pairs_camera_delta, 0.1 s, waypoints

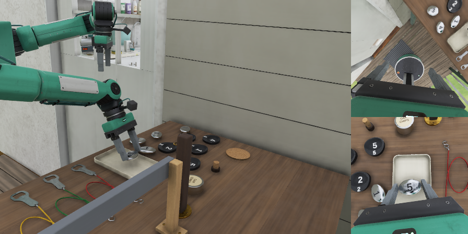R -144 115 927, 36 93 12, -44 28 -85, 64. L -290 -210 1162, -6 94 34, 0 34 -94, 110. Camera 1345, 6 -94 -34

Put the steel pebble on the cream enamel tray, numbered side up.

R: position x=-1 y=+13 z=+5 rotation rx=+0.7 ry=+0.0 rz=+0.3 grip=-10 | L: position x=+0 y=+0 z=+0 rotation rx=+0.0 ry=+0.0 rz=-0.1
